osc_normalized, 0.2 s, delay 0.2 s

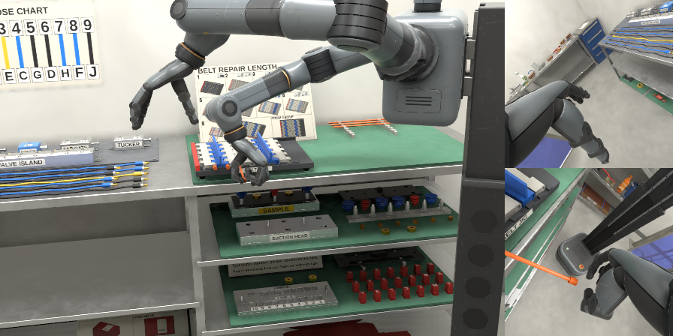R 497 65 40, 23 13 -96, -94 -24 -26, 7, tips 17 29 107, 25 63 109, 6 44 74, -13 40 67. L 542 403 303, 0 0 -100, -92 -39 0, 96, tips 17 13 122, 29 -106 123, 6 -107 125, -18 -107 121. Base. Camera -87 1515 598, 35 -89 -31, -93 -35 -3

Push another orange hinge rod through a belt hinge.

[0.031, -0.103, -0.022, 0.000, 0.000, 0.000, 0.84, 0.000, 0.000, 0.000, 0.000, 0.000, 0.000, 0.000, 0.000, 0.000, 0.000, 0.000, 0.000, 0.000, 0.000, 0.000, 0.000, 0.000, 0.000, -1.00, 0.000, 0.000, 0.000, 0.000, 0.000, 0.000, 0.000, 0.000, 0.000, 0.000, 0.000, 0.000, 0.000, 0.000, 0.000]
